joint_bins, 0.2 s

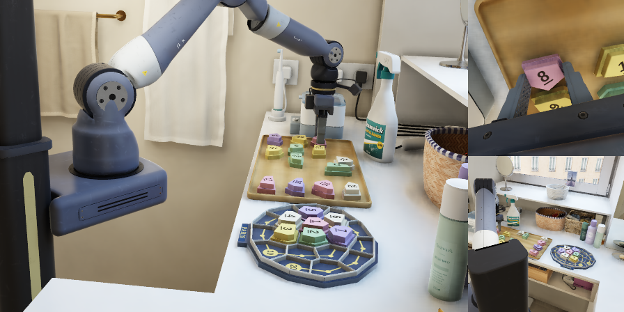R joints 20 56 58 0 66 30, 609 -197 32, 0 0 -100, -76 -65 0, 43. Torso joints 480. Base. Camera -629 -1000 414, 71 64 -29, 68 -74 4

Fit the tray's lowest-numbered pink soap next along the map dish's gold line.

128 128 129 128 128 128 87 128 128 128 128
